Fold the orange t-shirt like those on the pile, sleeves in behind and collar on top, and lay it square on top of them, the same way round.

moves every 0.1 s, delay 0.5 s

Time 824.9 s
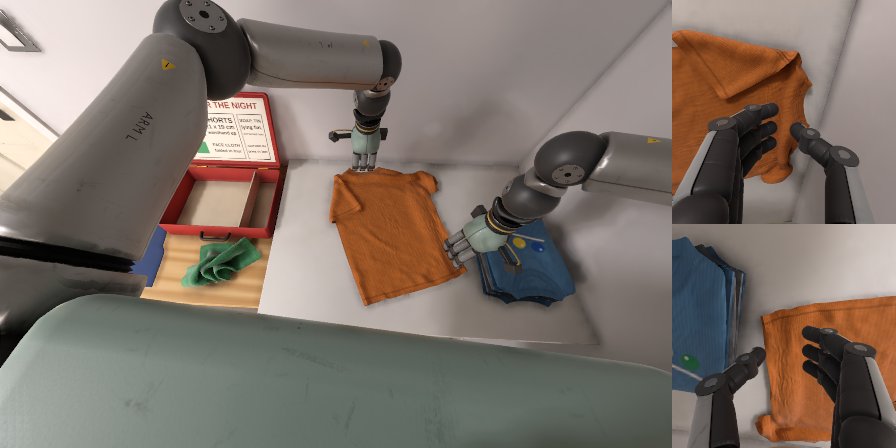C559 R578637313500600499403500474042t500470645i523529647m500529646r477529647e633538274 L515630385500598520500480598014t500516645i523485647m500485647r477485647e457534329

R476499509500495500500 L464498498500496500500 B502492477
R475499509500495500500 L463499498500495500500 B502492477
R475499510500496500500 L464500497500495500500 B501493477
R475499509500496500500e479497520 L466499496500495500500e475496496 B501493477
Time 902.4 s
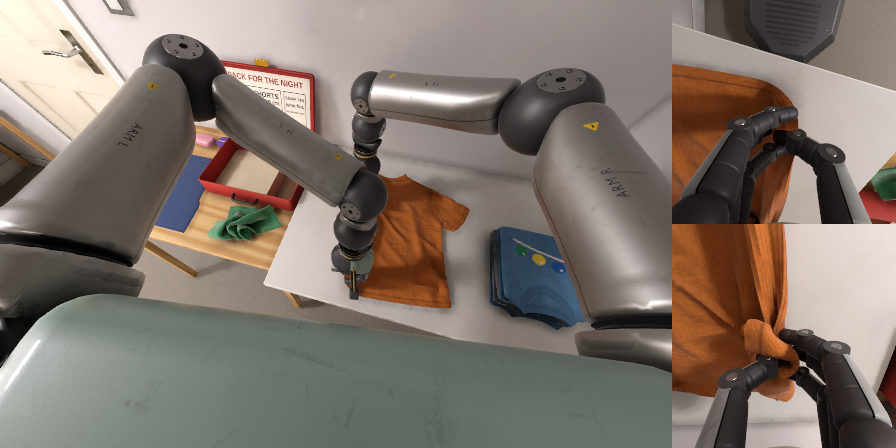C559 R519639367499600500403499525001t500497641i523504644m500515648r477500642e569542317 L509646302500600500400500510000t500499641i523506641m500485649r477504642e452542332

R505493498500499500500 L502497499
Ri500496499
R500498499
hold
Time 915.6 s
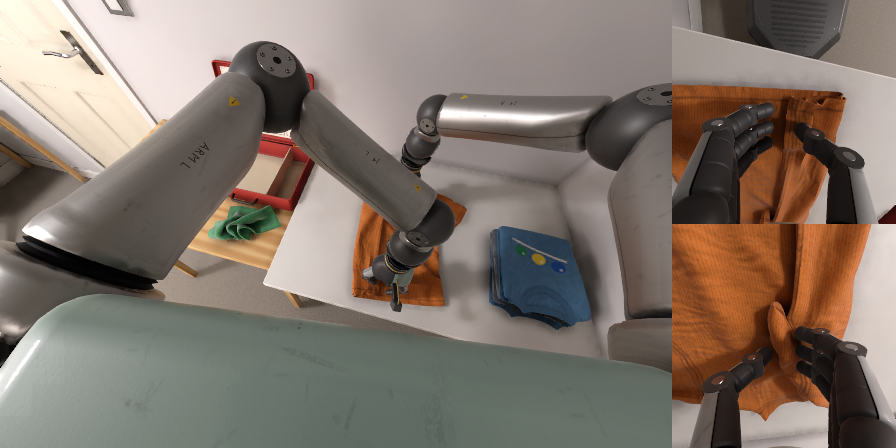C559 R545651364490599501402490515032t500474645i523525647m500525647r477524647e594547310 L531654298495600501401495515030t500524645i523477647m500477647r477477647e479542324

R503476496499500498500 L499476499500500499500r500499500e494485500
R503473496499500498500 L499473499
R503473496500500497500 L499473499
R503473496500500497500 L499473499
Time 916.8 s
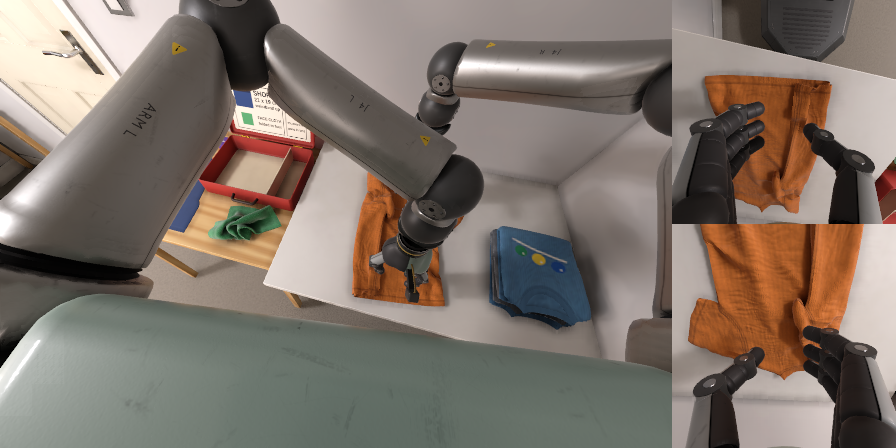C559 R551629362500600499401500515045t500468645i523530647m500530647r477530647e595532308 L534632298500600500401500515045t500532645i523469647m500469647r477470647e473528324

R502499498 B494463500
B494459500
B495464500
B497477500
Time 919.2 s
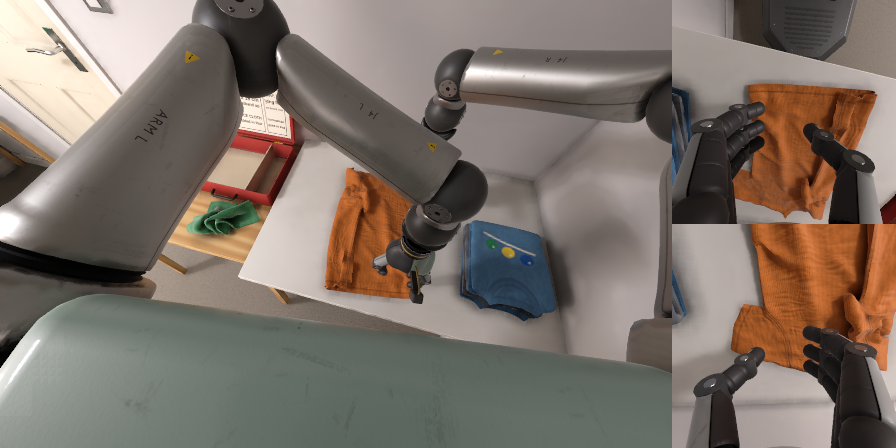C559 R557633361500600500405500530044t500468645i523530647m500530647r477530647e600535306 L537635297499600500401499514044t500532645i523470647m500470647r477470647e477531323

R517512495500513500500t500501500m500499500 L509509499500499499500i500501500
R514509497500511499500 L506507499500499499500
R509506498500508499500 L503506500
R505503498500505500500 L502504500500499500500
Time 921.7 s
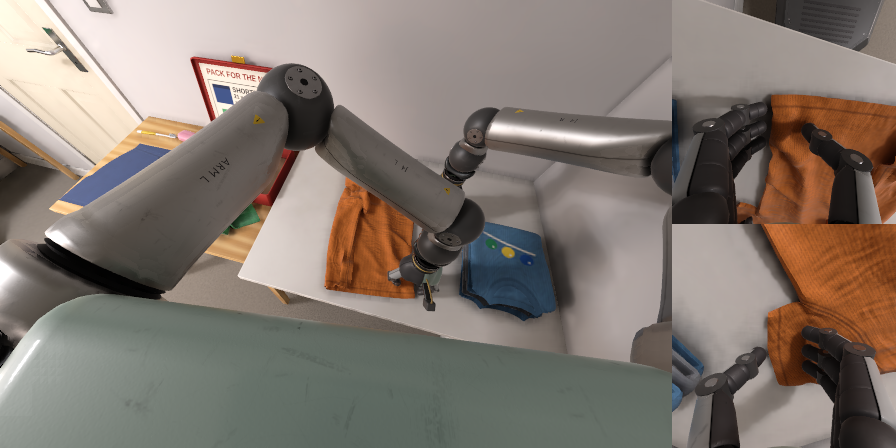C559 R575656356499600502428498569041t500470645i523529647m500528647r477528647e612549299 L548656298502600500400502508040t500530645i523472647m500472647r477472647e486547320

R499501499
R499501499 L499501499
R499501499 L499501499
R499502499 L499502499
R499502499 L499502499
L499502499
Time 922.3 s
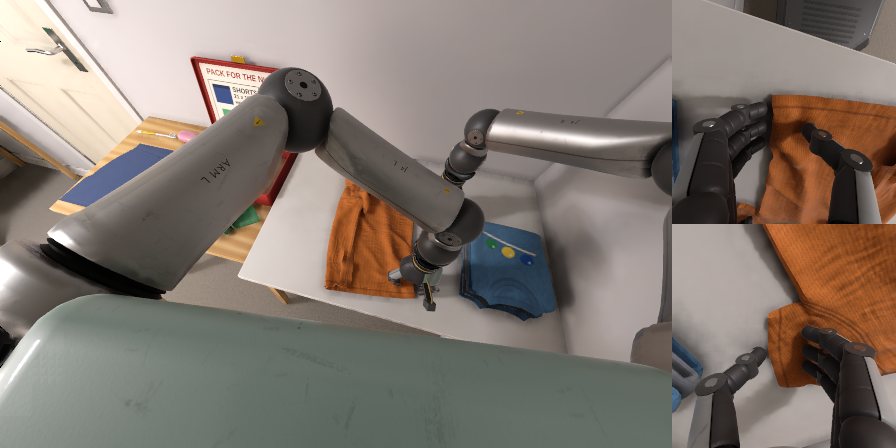C559 R575657356499600502428498569041t500470645i523529647m500528647r477528647e612550299 L548656298502600500400502508040t500530645i523472647m500472647r477472647e486548320

hold
L499501500
L499502499
L499501499
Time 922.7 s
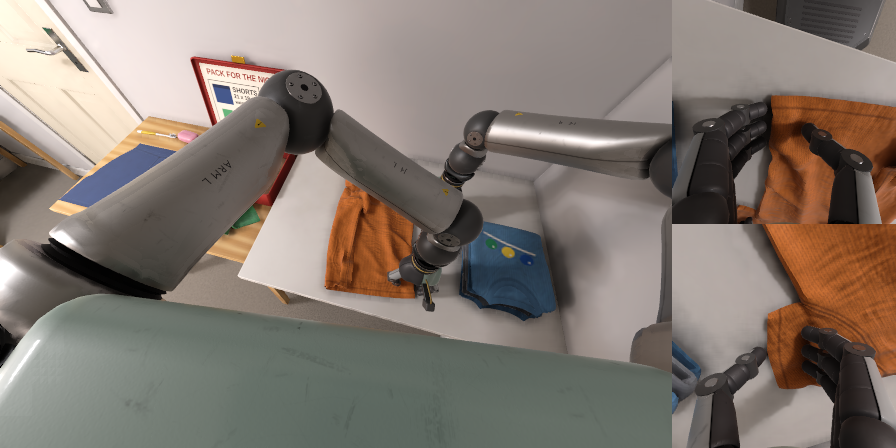C559 R575657357498600502428497569040t500470645i523528647m500528646r477528647e612550299 L548657298502600500400502508040t500530645i523472647m500472647r477472647e487548320

hold
hold
Rt500501500i500499500 Lt500499500
Rt500505499i500498500m500498500r500498500 L499501499t500496499i500502499m500502499r500502499
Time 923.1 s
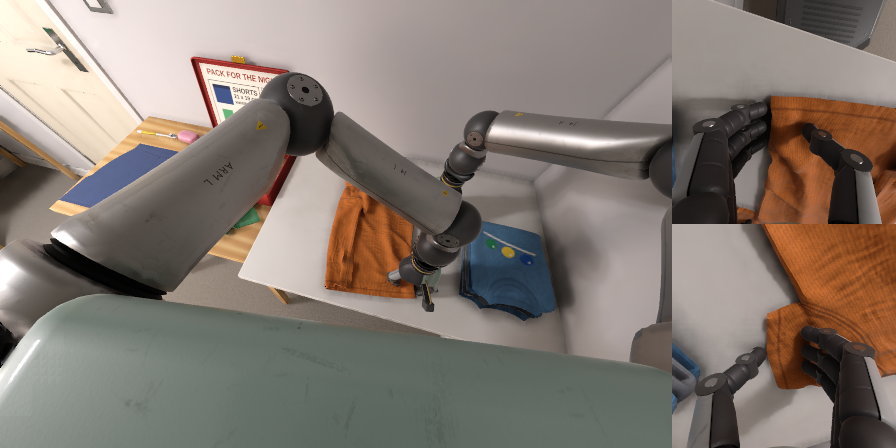C559 R575657357498600502428497569040t500470645i523528647m500528646r477528647e612550299 L549658298502600500400502508040t500530645i523472647m500472647r477472647e487549320

Rt500502500m500499500r500499500 Lt500498500i500502500m500502500r500501500
Rt500503499m500499500r500499500 Lt500497500r500501500
Rt500507498i500496499m500497499r500496499 L500501499t500493499i500504500m500503500r500503500
Rt500509497i500495499m500495499r500495499 Lt500499500i500501500m500501500r500501500
Rt500508498 L499502499t500498500i500501500m500501500
Rt500504500m500497500 L499501499t500496499i500503499m500503499r500503499
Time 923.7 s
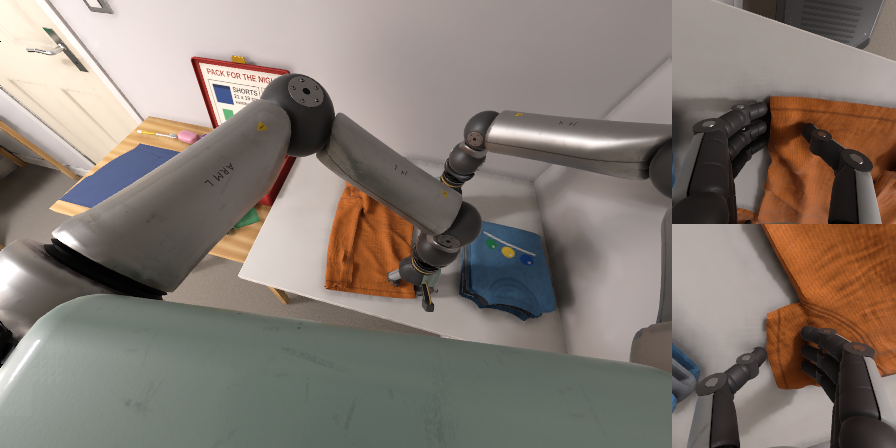C559 R575657357498600502428497569037t500472645i523527647m500527646r477527646e612550299 L549658298502600500400502508037t500528645i523473646m500473646r477473646e487549320

R500501498t500500501 Lt500495499
R500502498r500499501 Lt500497500r500502500
Rt500498501i500499501m500500501 L499501499t500499500i500501500m500501500
Rt500498501r500500501 Lt500501501
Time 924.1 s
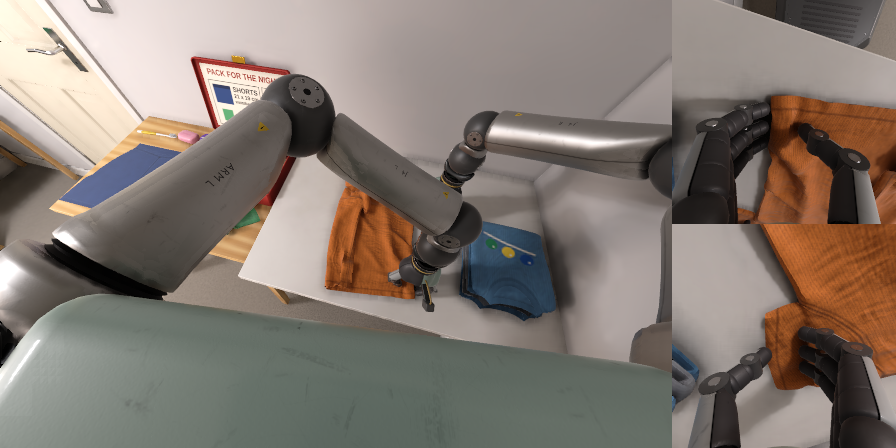C559 R575657357498600502428497569025t500480643i523523646m500523645r477523645e612550299 L549658298502600500400502508033t500525644i523475647m500475646r477474646e487549320

Rt500498501 Lm500500501
L499502499
Lt500502501
R501501498
Rt500499500 L499501499t500499500i500501500m500502500r500501500
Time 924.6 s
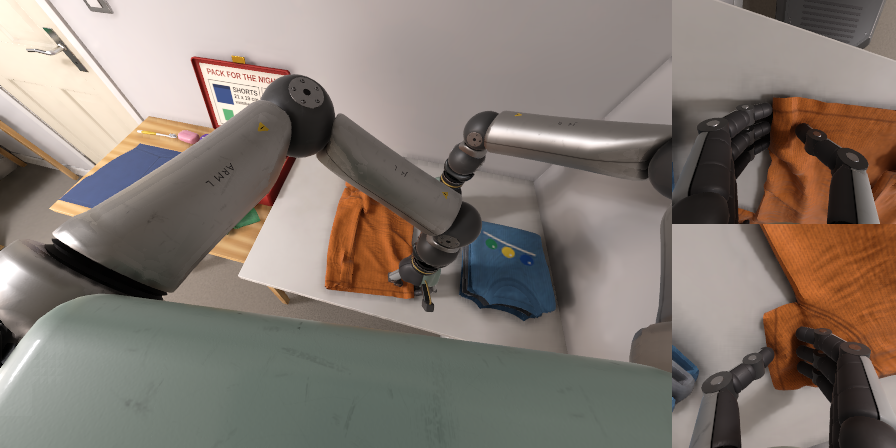C559 R575657357498600503428497569026t500478644i523522646m500522646r477522646e612550299 L549659298502600500400502508028t500523644i523478646m500477646r477476646e487549320

R500502498t500498500 Lt500498500r500502500
Rt500499500m500501500r500501500 Lt500493499i500504500m500504499r500504500
Rt500504500i500498500m500499500r500499500 Lt500487496i500507498m500507498r500507498
Rt500509498i500496499m500496499r500496499 L500502499t500487496i500508498m500507498r500507498
Rt500513496i500494498m500494499r500494499 Lt500491497i500506499m500506499r500506499
R500501498i500494499 Lt500498500i500502500m500502500r500502500
Rt500505499 Lt500502502i500500501r500500501
R500501498t500499501i500498500 L499500499t500504503m500499501
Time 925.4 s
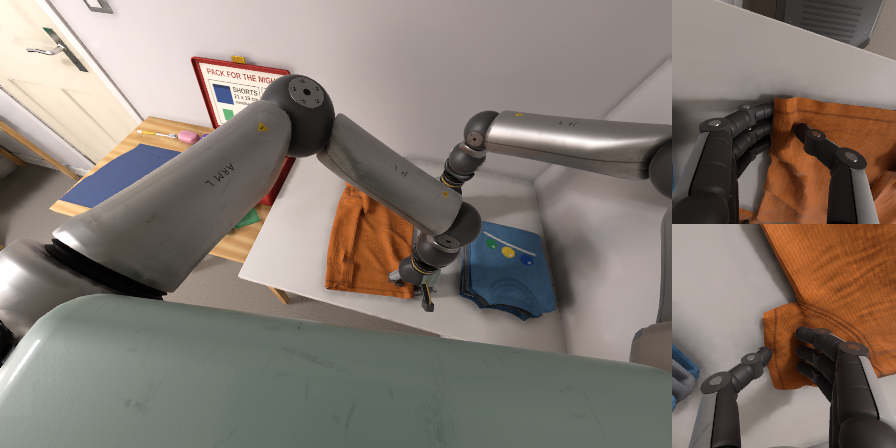C559 R575657357498600502428497569027t500477644i523522646m500522646r477522646e612550299 L549659298502600500400502508019t500518643i523481646m500481646r477480646e487549320

Rt500497502i500500501m500500501r500500501 L499501499t500505502i500499501r500499501
Rt500496502 L498502499t500504502i500499501
R500502498 Lt500505502
Lm500499501
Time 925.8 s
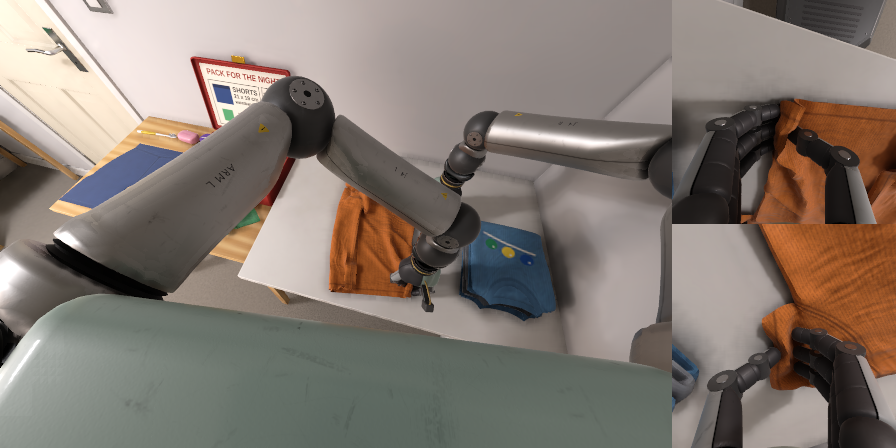C559 R575657357498600502428497569011t500489641i523516645m500517645r477517645e612550299 L549659298502600500400502508008t500511641i523486645m500485645r477484645e487550320

R500502498t500498501m500501501r500501501 Lt500505503r500499501
Rt500498501 Li500499501
Rt500497501i500501501 Lt500506503m500498501r500498501
Rt500499501i500499501m500499501r500499501 L498502499t500505503m500499501
R500501498t500502499r500500501 Lt500502501i500501500m500501500r500500501
Rt500507498i500498500m500498500r500498500 L498501499t500498500i500503499m500503499r500502499
R500502498t500510497i500496499m500496499r500496499
Rt500513495i500493498m500493498r500494498 L499502499t500494499i500505499m500504499r500505499
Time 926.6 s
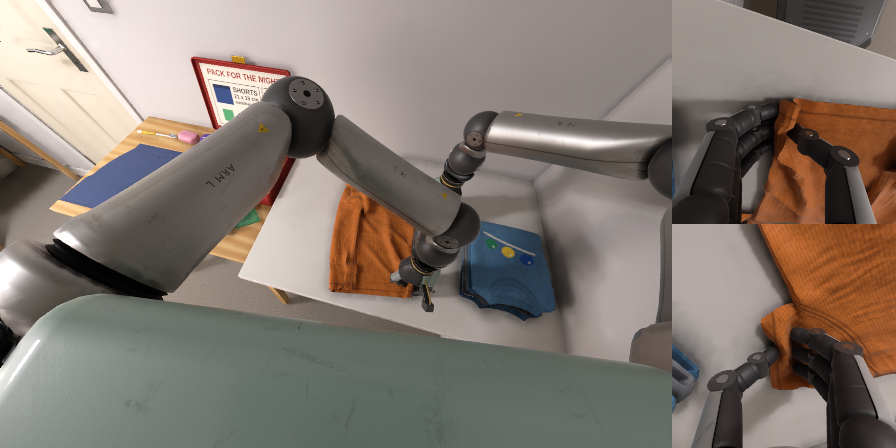C559 R575657357498600502428497569016t500483645i523516646m500516646r477516646e612550300 L549659298502600500400503508010t500513643i523484647m500484646r477483646e487550320

Rt500513495i500493498m500493498r500493498 Lt500491496i500506498m500506498r500506498
Rt500514493i500491497m500491497r500491497 L499501499t500485493i500509497m500509497r500509497
Rt500512494 Lt500486493i500508497m500510497r500509497
Rt500513494i500493498m500489497r500494498 L499501499t500487494i500507498
Rt500513493i500495498 Lt500486493m500511496
R500502498t500513493r500496499 Li500504499r500505499
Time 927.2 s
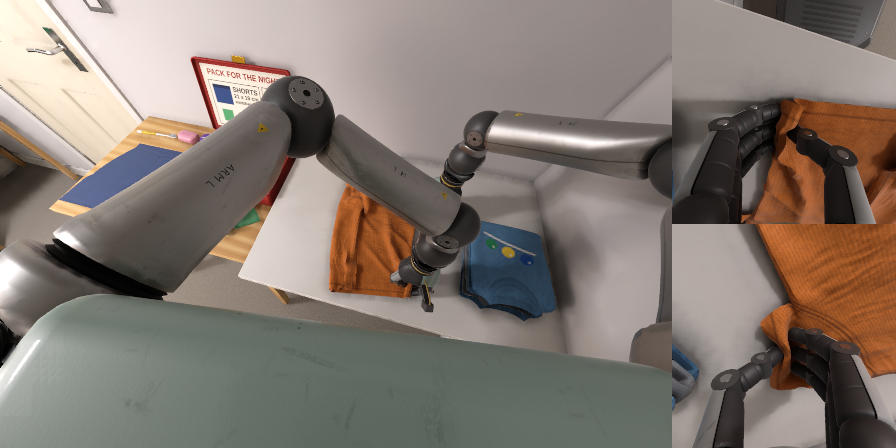C559 R575657357498600502428497569001t500493641i523511645m500513645r477511645e612550299 L549659298502600500400502508003t500508642i523489645m500488645r477487645e487550320

Rt500513493i500496499m500487496
L499502499m500512497
R500501499 Lt500486492i500503499m500512496r500505498
Rt500514493r500498500
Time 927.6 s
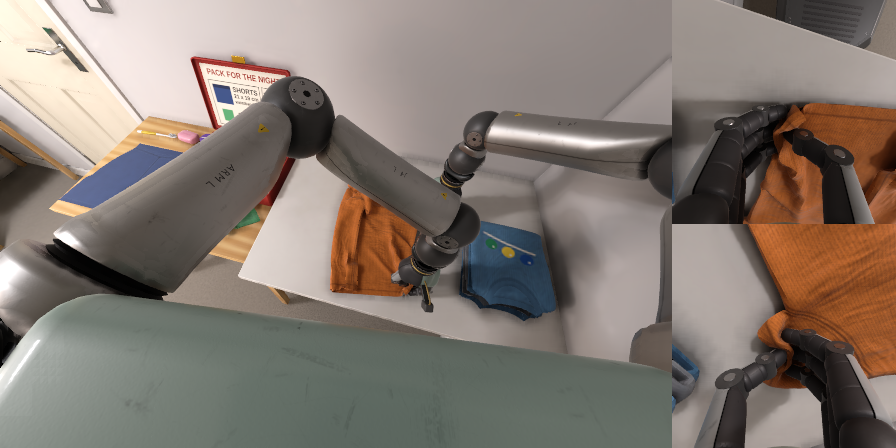C559 R576657357498600502428497569000t500496641i523504643m500514646r477505643e612550299 L549659298502600500400502508001t500506641i523496643m500487645r477493643e487550320

hold
Rm500486496r500497499
Rt500514492i500497499
hold
Rt500515492m500485495
hold
R498500499499500499500 L499501499
R497496500499498498500i500497499r500498499 L499499499500500500500e498505501
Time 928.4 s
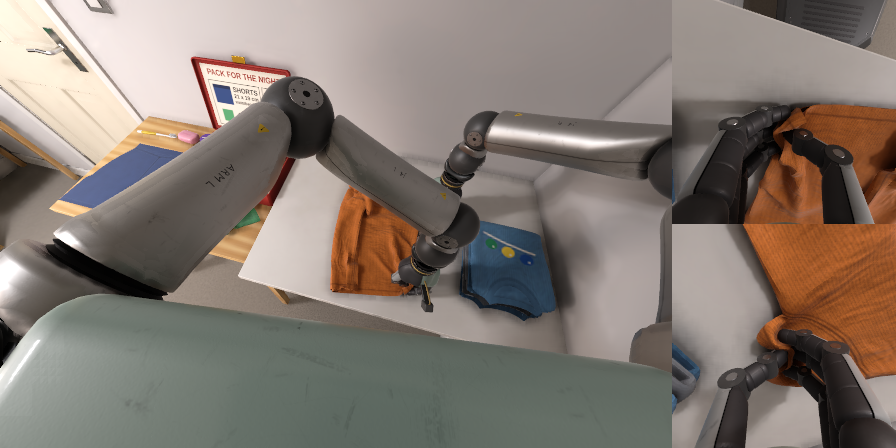C559 R576657357498600502428497569000t500496642i523502643m500514646r477502643e612550300 L549659298503600500400503508001t500506641i523498643m500487645r477494644e487550320

R494490501498496498500m500484495 L498496499500500499500m500513496e495505503
R491484501498495498500r500498500 L497492499500500498500e492504505
R488480502498493497500t500514492r500498500 L496490499500500498500e491502505
R485479502496491496500i500498499m500482494r500498500 L495489499500500498500t500486492r500505498
R484480503496490495500i500498499 L495489500500500497500
R482486503497489496500t500513492m500481493 L494492500500500496500
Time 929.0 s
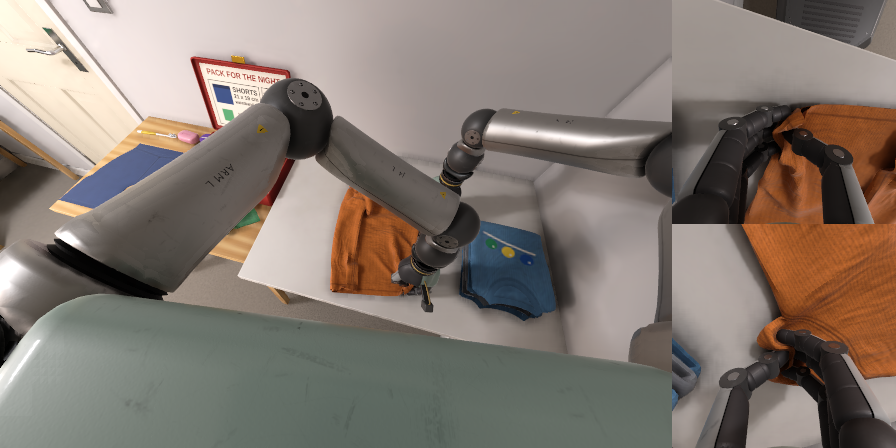C559 R574655357500600500425500566000t500498641i523500643m500515647r477501642e610549301 L548659298503600500400503508001t500505641i523499643m500487646r477494644e485552321

R482489504498488496500r500499500 L493493500500500495500t500486493
R482491504498488496500i500498500e472488512 L493494500500501495500
R481491503498489496500m500480493e471486511 L492495500500501495500m500515495
R480492503498489497500 L491496500499501495500t500486492i500502499r500506498
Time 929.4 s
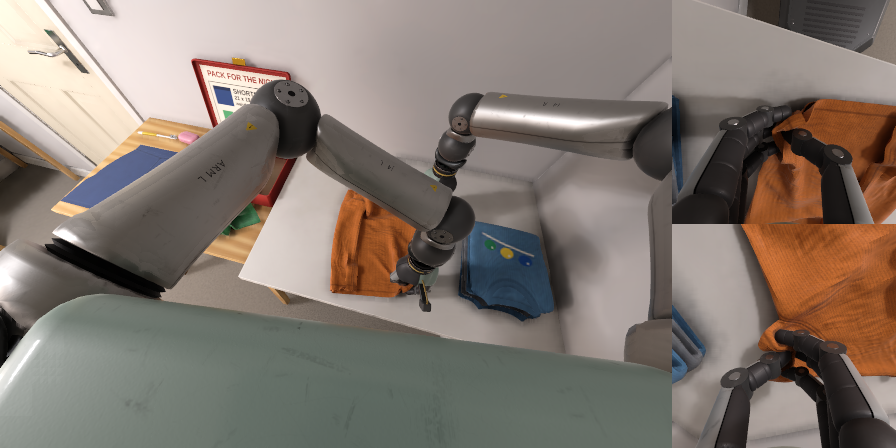C559 R569649358506600496418507557000t500500641i523499642m500516648r477499642e602545306 L547656298506600499401506508001t500505641i523499642m500487646r477494644e481552323

R480494504499489497500t500513492r500499499 L491497500499501494500
R482497503499489496500 L491498500500500494500t500486492m500516494
R482500503499489495500 L492499499500500495500
R482502503499489495500r500499500 L492500499499501495500
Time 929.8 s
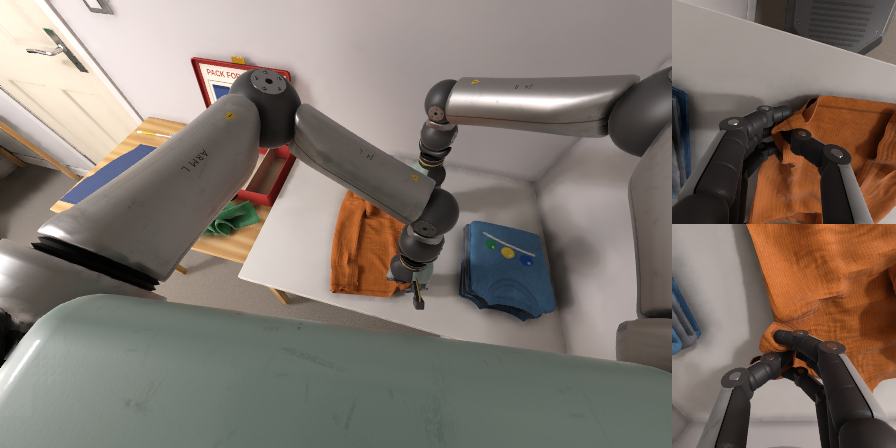C559 R561643359512599495410514541000t500500641i523498642m500516648r477499642e592538310 L544652298514599499401514509000t500504641i523499642m500486647r477494644e474550327

R482504502499489494500 L492501500499501494500i500501500
R483505502499489494500 L492501500500501493500e477502505
R483506502499490494500m500479492 L492501500500501494500e478504504
R485506502499490494500 L492501500499501494500e476507503
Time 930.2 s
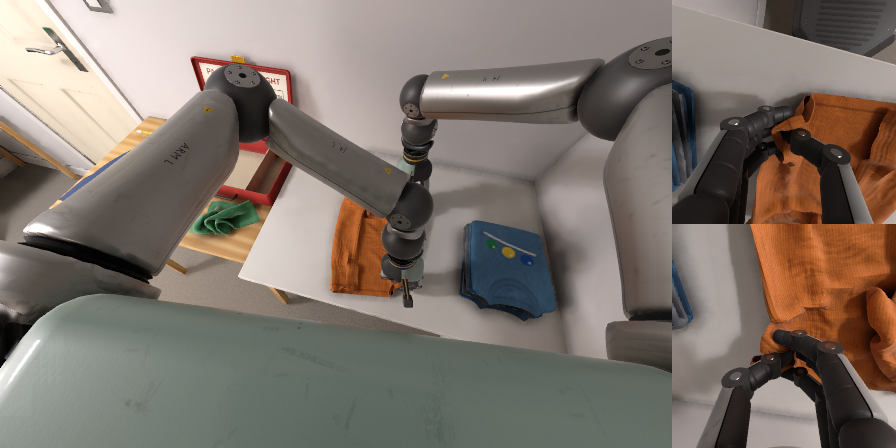C559 R553642361519598495405520525000t500501641i523497642m500516649r477498641e581537314 L541651298522598498403522510000t500504642i523500642m500486647r477495644e465551330

R485508502500489494500 L492503500499500494500
R486510501501489494500 L492505500499500494500
R487509500501491494500 L494505500500501494500
R490508501500492495500 L495504499500501495500
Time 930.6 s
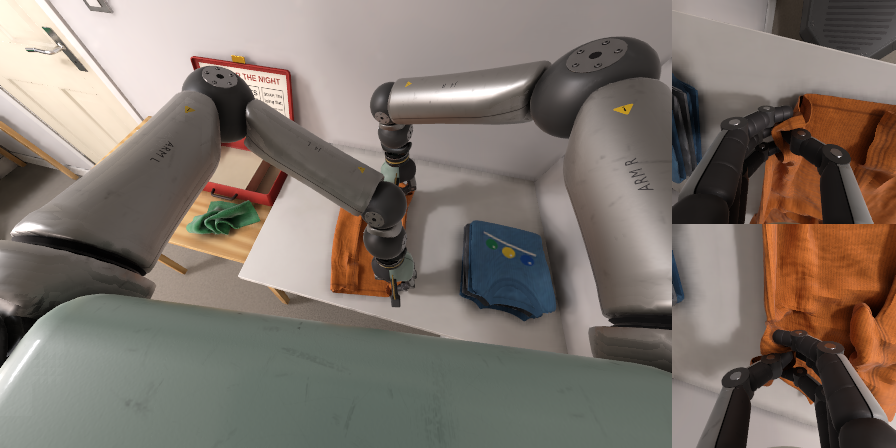C559 R546645363528596497404528508000t500501641i523497642m500516649r477497642e569539316 L538652298531595497406531511000t500504642i523500642m500486647r477495644e456553331

R492507500500493496500 L495504499500501496500
R495506500501496497500 L497504500500500497500t500486492
R498503499500498499500 L499502500500500498500
R500501499500499500500
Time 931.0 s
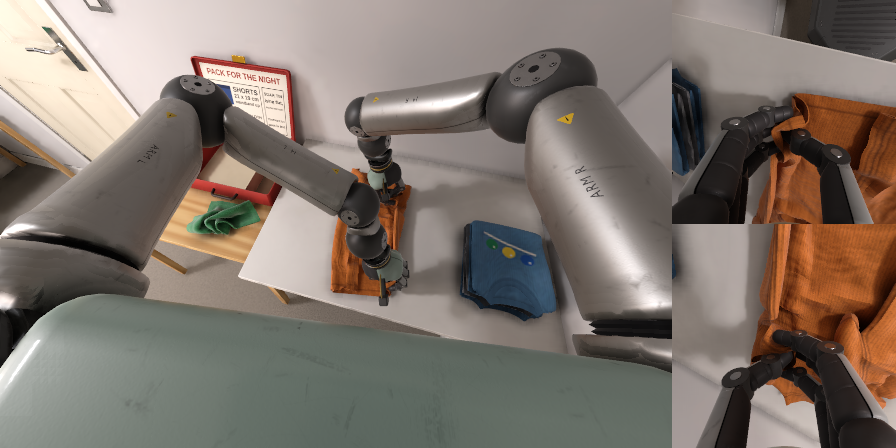C559 R541649364537593503407537494000t500501641i523497642m500516649r477497642e557542317 L535654299539592495409539512000t500504641i523500642m500486647r477495644e446557332

hold
hold
hold
hold
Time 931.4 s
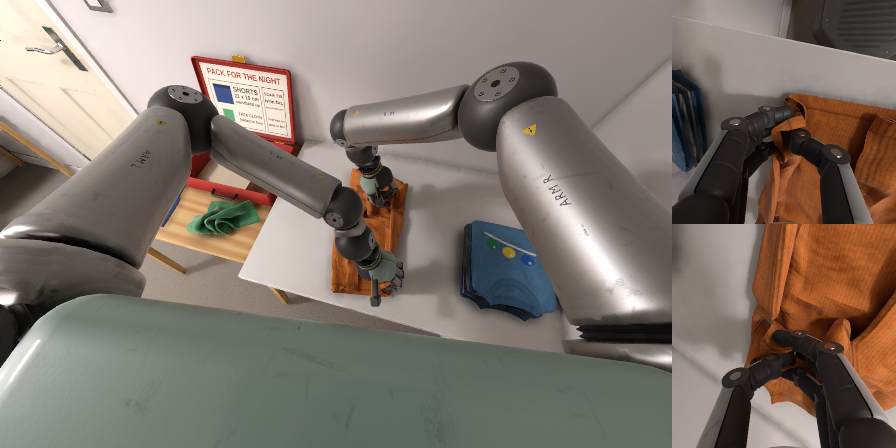C559 R538652364541591505410541487000t500501641i523497642m500516649r477497642e552545317 L534656299543590495411544512000t500504641i523500642m500486647r477494644e441559332

hold
R501499499 L501500499
hold
R501499498
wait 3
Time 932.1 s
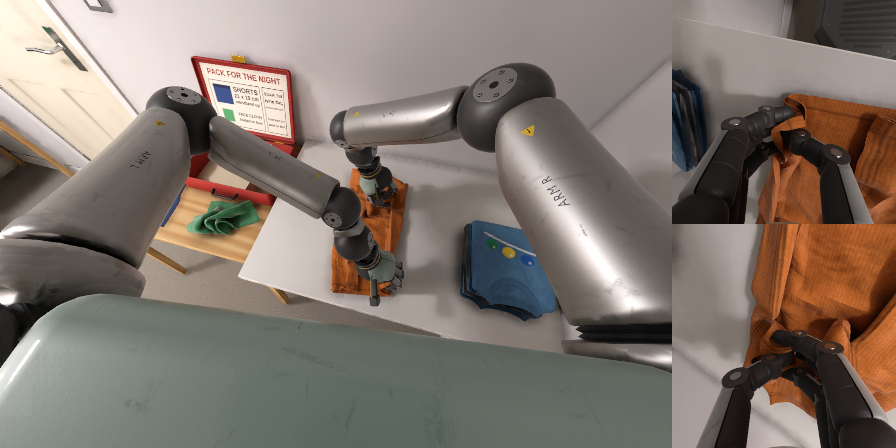C559 R538652364541591505410541487000t500501641i523497642m500516649r477497642e552545317 L534656299543590495411544512000t500504641i523500642m500486647r477494644e441559332

hold
R498497500500498500500 L505498497500500503500
R495495501500496500500 L510497496500499505500
R495495501500496500500 L512497497500499506500
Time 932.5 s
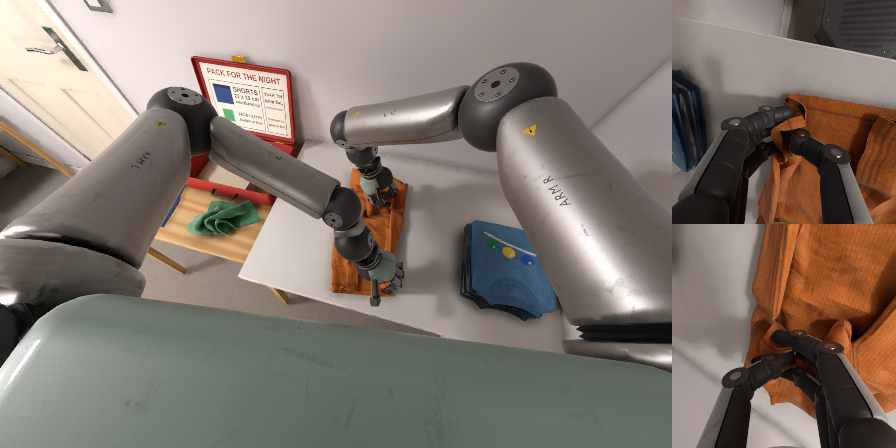C559 R538652364541591505410541487000t500501641i523497642m500516649r477497642e553545317 L534656299543590495411544512000t500504641i523500642m500486647r477495644e441560332

R495496501500496500500 L511498497500499506500
R495497502500496500500 L510498497501499505500i500501500
R495499502500496500500e493497499 L509498497501499505500
R495499502500496500500e493497499 L509499497501500506500
R495499502500496500500e496502500 L509500497501500506500
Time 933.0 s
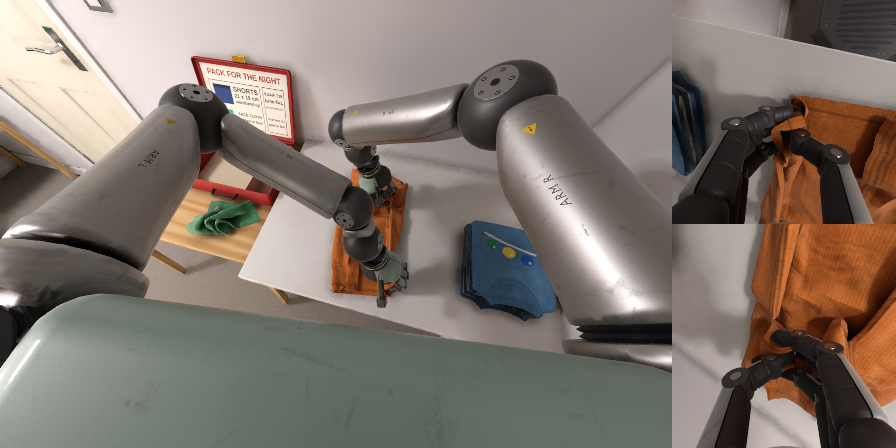C559 R537650365541591507410541483000t500501641i523497642m500516649r477497642e552544317 L537655298538592495408538511000t500504641i523500642m500486647r477495644e449558332

R495499502500497500500e497504500 L509499497500500505500m500517494r500506498
R495500502500497500500e494501499 L508499498500500505500t500485492
Re495500499
Ri500499499 L501499499
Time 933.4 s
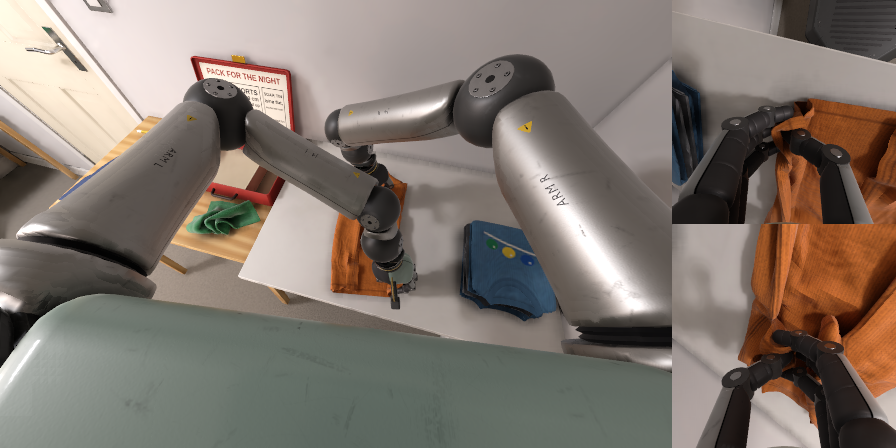C559 R534650366540591509412541478000t500501641i523497642m500516649r477497642e549542317 L542655297530595496405531511000t500504642i523501642m500486647r477495644e459556331

Li500502499r500507497
Rt500513493 Lm500518493
hold
Lt500484491i500501500
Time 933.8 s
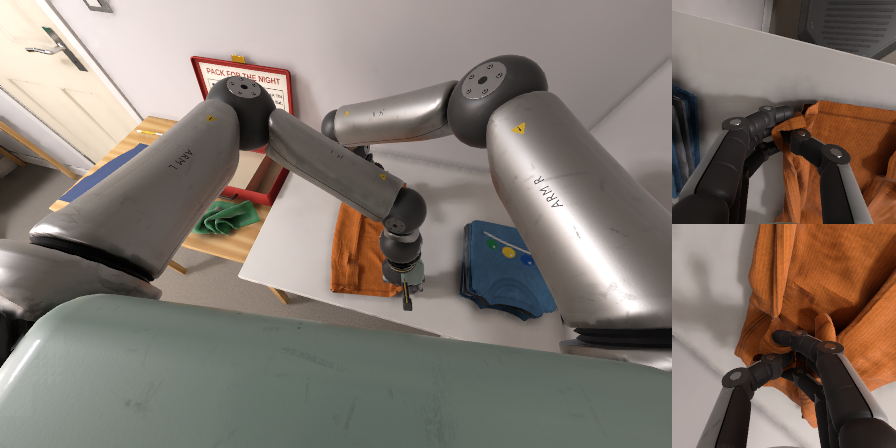C559 R532650368539591511413541474000t500501641i523497642m500516649r477497642e547542317 L544654297524597497404524511000t500504642i523501642m500486648r477495644e467554329

Rt500513492i500499500r500499500
hold
hold
Rm500478492
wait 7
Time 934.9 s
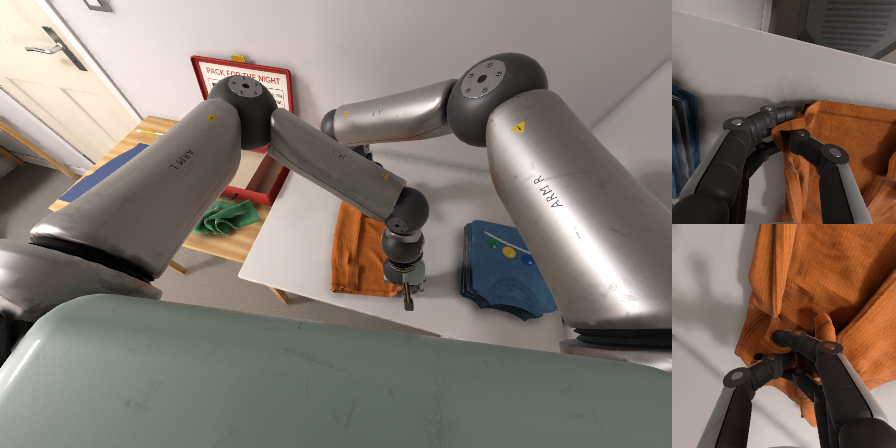C559 R532650368540591511413541474000t500501641i523497642m500517649r477497642e547542317 L545654297524597497404524511000t500504642i523502642m500486648r477495644e467554329

hold
R499499498500500501500 L496498499
R499499497500500502500 L493496499
R499499497 L492495500
R498499497500500502500 L492496500e493494502
R498499497 L491496500501500500500
R499499497500500502500i500499500 L492496499
R498499497500501503500t500507496i500502501m500482493r500503501 L493497500501500502500t500490495i500498501m500515495r500504499
R497498498499501505500t500497501i500507504m500487496r500507504 L494499500500500503500t500500499i500492503m500509497r500499501
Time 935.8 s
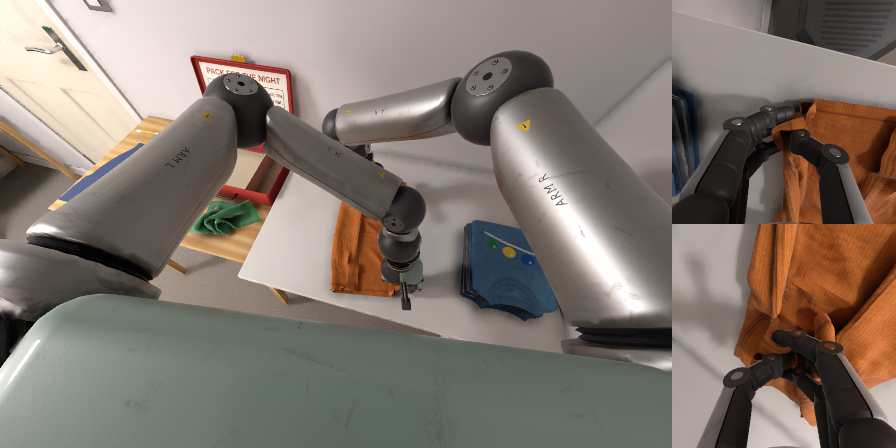C559 R532650367538592511412539474000t500501641i523497642m500517649r477497642e549542317 L542653297524597497404524511000t500504642i523502642m500486648r477495644e464553330

R497498499499501505500t500487503i500514504m500494497r500514504 L495500500500500503500t500510502i500485504m500502498r500493501
R497498499499502505500t500489504i500509504m500491497r500509504 L495500500500500503500t500508503i500490504m500504499r500496502
R497498498499502505500t500486504i500510502m500494497r500509502 L495500500501500503500t500511502i500491502m500500498r500493501
R497498498499502505500i500504501m500495498r500503501 L495500500501500503500t500507502i500496501m500500499r500497501
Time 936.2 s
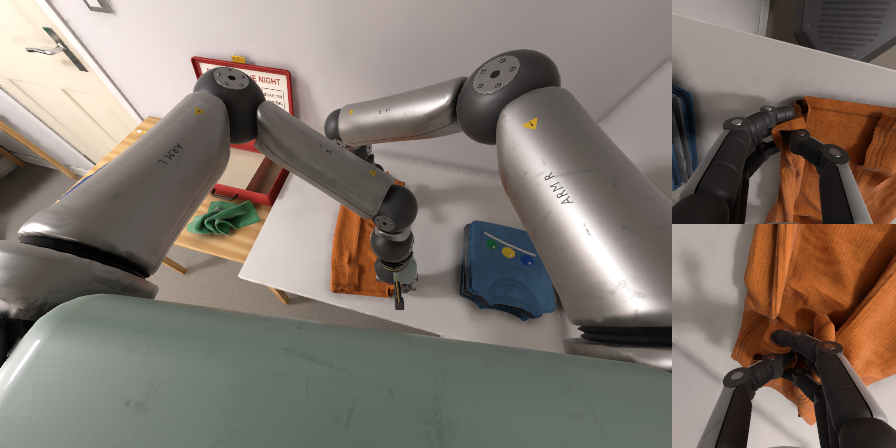C559 R531650366535593511410536474000t500501641i523497642m500517649r477497642e551541317 L539652297523597498403523511000t500504642i523502642m500486648r477495645e463552330

R497498499498501506500t500489501i500506500m500500498r500506500 L495500500500500503500t500507500i500494500m500496500r500495500
R497499499498501506500t500498500i500502500m500501500r500502500 L494501500500500503500t500501500i500498500m500498501r500499500
R497499499499502505500t500498500i500504500m500506501r500505500 L494501500501500503500t500503500i500496500m500495501r500496500
R496499498499502505500t500501499i500502500m500505501r500503500 L495500500501500503500t500501500i500498500m500498500r500498500
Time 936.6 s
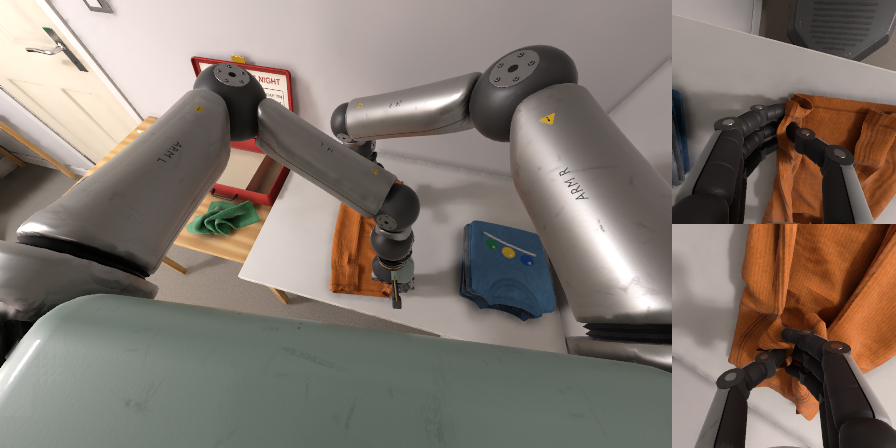C559 R530650366527596508407528476004t500489645i523509647m500510647r477509646e555541317 L536653298518598498402518511007t500513645i523489646m500488646r477488647e464551330

R497498498499501505500t500497499i500505500m500507500r500506500 L495500500500500503500t500505500i500495500m500495500r500495500
R497498499499501505500t500500499i500502500m500502500r500502500 L494500500500500503500t500501500i500499500m500499500r500499500
R494498499499502505500t500496500i500504500m500504500r500504500 L491500500501500503500t500504500i500496500m500496500r500496500
R491499499499503505500t500498500i500502500m500502500r500502500 L488501501501500503500t500501500i500499500m500499500r500499500
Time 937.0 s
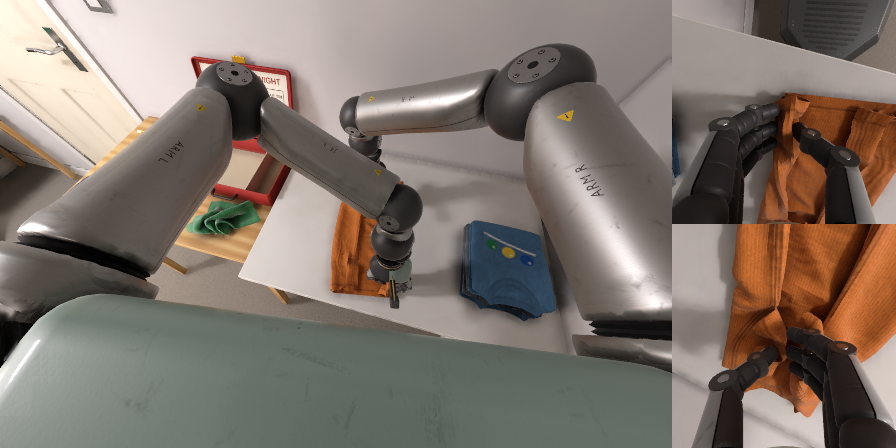C559 R528649366520598505405520478010t500483646i523512647m500511646r477512646e560540317 L534653298514599499402514511013t500517645i523486647m500485647r477486647e465550330

R490499499499503504500t500495500i500505500m500505500r500505500 L486502501500500503500t500505500i500495500m500495500r500495500
R490499499499503504500t500498500i500502500m500502500r500502500 L485502501500500504500t500501500i500499500m500499500r500499500
R489499499499503505500t500496500i500505500m500505500r500504500 L486501501t500504500i500496500m500496500r500496500
R490498499499503505500t500493500i500507500m500507500r500506500 L488500501501500503500t500506500i500494500m500494500r500494500
